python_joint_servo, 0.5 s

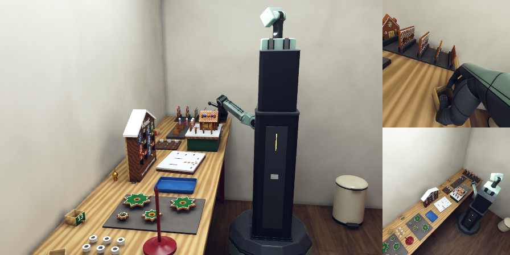R joints -56 11 105 -31 -90 68, 468 400 887, 7 23 -97, 96 -27 0, 22, tips 23 27 128, 23 85 131, 8 52 86, -13 49 77. Torso joints 665. Base. Camera -2170 210 1611, 95 15 -28, 15 -99 -2
arm.servo_j([-0.969, 0.197, 1.831, -0.535, -1.574, 1.194])
arm.gripper.move(0.022)
arm.move_thumb(0.023, 0.027, 0.128)
arm.move_index(0.023, 0.085, 0.131)
arm.move_middle(0.008, 0.052, 0.086)
arm.move_ring(-0.013, 0.049, 0.077)
torso.move(0.665)
base.move(0.000, 0.000, 0.000)

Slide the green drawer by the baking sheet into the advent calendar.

arm.servo_j([-0.969, 0.233, 1.901, -0.538, -1.665, 1.140])
arm.gripper.move(0.023)
arm.move_thumb(0.023, 0.027, 0.129)
arm.move_middle(0.008, 0.052, 0.089)
arm.move_ring(-0.013, 0.048, 0.079)
